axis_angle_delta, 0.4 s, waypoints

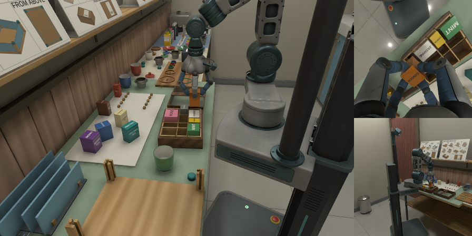R 351 -42 152, 0 0 -100, 88 47 0, 40, tips 0 -29 156, 27 0 156, 0 30 157, -27 0 156. Base. Camera -85 760 600, 47 -70 -54, -84 -54 -2

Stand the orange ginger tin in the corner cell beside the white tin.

position: 0.0 -0.1 -0.9; rotation: -0.05 -0.82 -0.58 0.9; gripper: 2.5; thumb: 0.0 0.8 -0.3; index: -1.0 0.0 -0.4; middle: 0.0 -1.3 -0.5; ring: 1.0 0.0 -0.4
base: 0.0 0.0 0.0
